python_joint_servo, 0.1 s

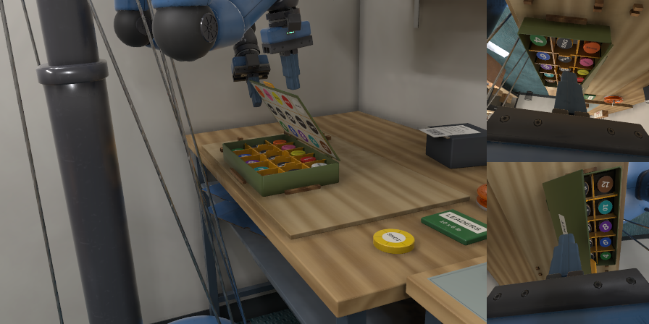R joints -41 -10 123 -5 -107 -52, 319 -34 223, 12 0 -99, -99 -2 -12, 0. L joints 21 -15 107 33 -107 -111, 308 179 153, -6 -59 -81, 100 -10 0, 0. Torso joints 837. Base. Camera -80 -958 376, 27 91 -31, 95 -31 -6
right.servo_j([-0.707, -0.177, 2.142, -0.082, -1.872, -0.909])
right.gripper.move(0.000)
left.servo_j([0.372, -0.265, 1.866, 0.582, -1.864, -1.944])
left.gripper.move(0.000)
torso.move(0.837)
base.move(0.000, 0.000, 0.000)

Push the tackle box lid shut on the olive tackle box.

right.servo_j([-0.811, -0.202, 2.093, -0.057, -1.839, -0.794])
left.servo_j([0.391, -0.297, 1.831, 0.552, -1.849, -2.049])
